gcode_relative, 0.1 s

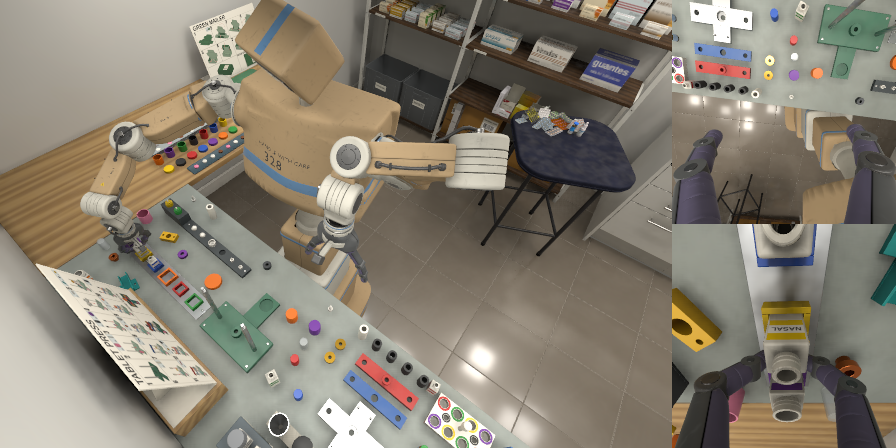R 393 -500 33, -7 -28 -96, 97 -24 0, 21, tips 0 -20 146, 0 18 146. L 288 243 395, 0 0 -100, 0 -100 0, 126, tips 0 75 146, 0 -74 147. Base. Camera 653 414 1081, -54 -26 -80, -48 87 4

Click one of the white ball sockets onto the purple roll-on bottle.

T1 G91 G1 X-0.6 Y0.2 Z20.4 A0.0 B0.0 C0.0 S5.9
